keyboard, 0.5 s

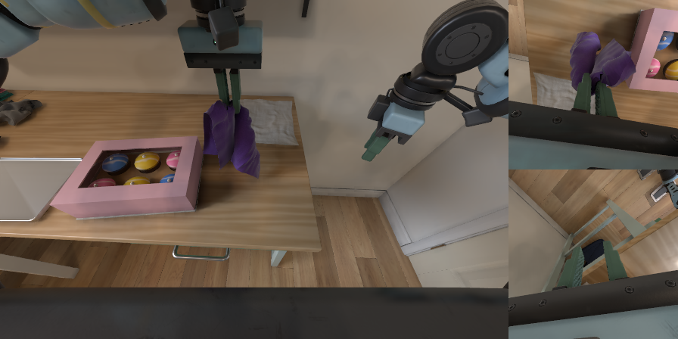R 263 276 272, -1 100 1, -50 1 -87, 30. L -43 180 296, 1 100 -1, -100 1 6, 8. Base. Head 0 52. Camera 401, 0 79 62, 100 0 0

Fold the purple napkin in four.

L> x3
